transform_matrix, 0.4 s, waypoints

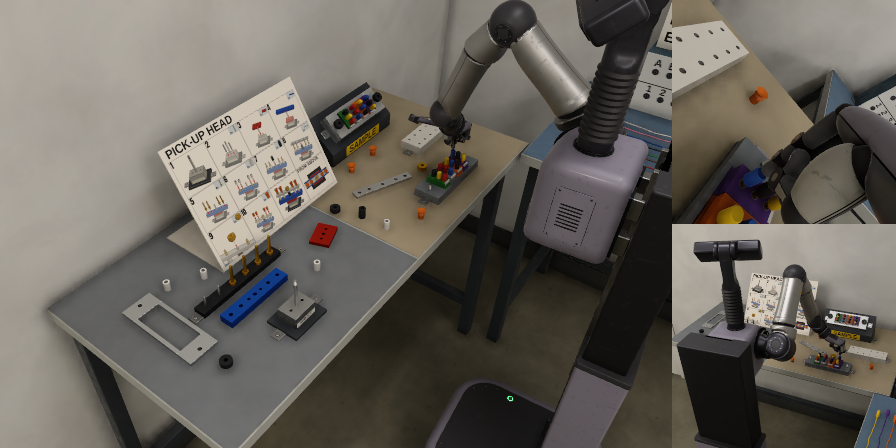R 415 -313 928, 2 -14 -99, -9 -99 13, 0, tips 18 37 68, 15 40 104, 5 37 62, -8 34 56. Base. Camera -48 1015 1833, 40 -64 -65, -85 -53 0
matrix: 0.996 -0.090 0.019 0.415 -0.087 -0.987 -0.136 -0.313 0.031 0.134 -0.990 0.928; gripper: 0.000; thumb: 0.018 0.037 0.068; index: 0.015 0.040 0.104; middle: 0.005 0.037 0.062; ring: -0.008 0.034 0.056
base: 0.000 0.000 0.000

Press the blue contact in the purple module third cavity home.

matrix: 0.996 -0.090 0.019 0.414 -0.087 -0.987 -0.137 -0.312 0.031 0.134 -0.990 0.906; index: 0.015 0.040 0.105
